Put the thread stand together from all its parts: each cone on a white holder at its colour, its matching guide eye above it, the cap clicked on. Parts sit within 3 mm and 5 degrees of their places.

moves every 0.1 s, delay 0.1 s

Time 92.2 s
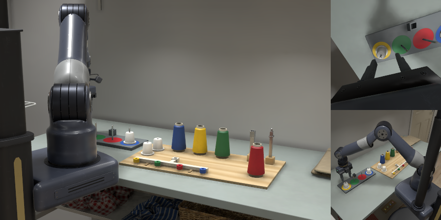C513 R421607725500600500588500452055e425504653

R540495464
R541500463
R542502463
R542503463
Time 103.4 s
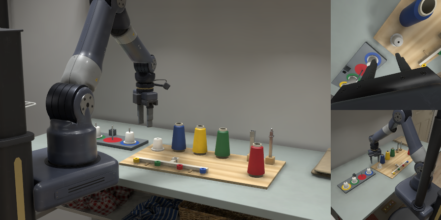C513 R487612687500600500549500413055e456493635

R525515483500507500500
R515514490500504499500
R507511495500502499500
R501506498
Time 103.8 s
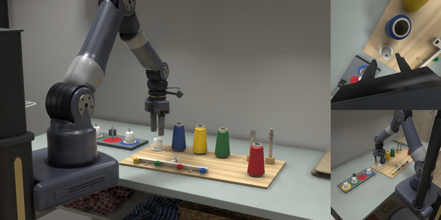C513 R493617684500600500544500410055e461496636

hold
hold
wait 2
R501505499
R501511499
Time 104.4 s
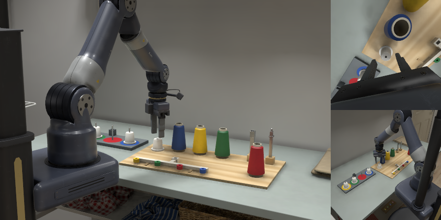C513 R493618684500600500544500410055e461497636

R500517499
R500519499
R500516499
R500510499
